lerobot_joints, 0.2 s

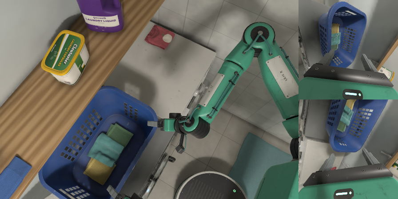R joints 100 42 -112 129 42 -71 155, 566 -139 433, 66 7 -75, 60 55 58, 90. L joints 97 52 -112 133 30 -67 6, 565 181 435, 74 -11 -66, 67 0 74, 89. Torso joints 943. Base. Camera 454 111 1403, 20 -31 -93, -87 -50 -2
{"right_j1.pos": 99.7, "right_j2.pos": 42.2, "right_j3.pos": -112.0, "right_j4.pos": 128.8, "right_j5.pos": 41.7, "right_j6.pos": -71.2, "right_j7.pos": 154.7, "right_grip.pos": 82, "left_j1.pos": 96.6, "left_j2.pos": 51.9, "left_j3.pos": -112.3, "left_j4.pos": 132.8, "left_j5.pos": 30.2, "left_j6.pos": -67.0, "left_j7.pos": 6.3, "left_grip.pos": 81, "t1.pos": 943.1, "forward.pos": 0.0, "left.pos": 0.0, "turn_left.pos": 0.0}

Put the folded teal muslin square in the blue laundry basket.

{"right_j1.pos": 99.7, "right_j2.pos": 42.2, "right_j3.pos": -112.0, "right_j4.pos": 129.0, "right_j5.pos": 41.6, "right_j6.pos": -71.4, "right_j7.pos": 154.8, "right_grip.pos": 82, "left_j1.pos": 96.7, "left_j2.pos": 52.0, "left_j3.pos": -112.3, "left_j4.pos": 132.9, "left_j5.pos": 30.1, "left_j6.pos": -67.1, "left_j7.pos": 6.3, "left_grip.pos": 81, "t1.pos": 943.2, "forward.pos": 0.1, "left.pos": 0.0, "turn_left.pos": 0.0}
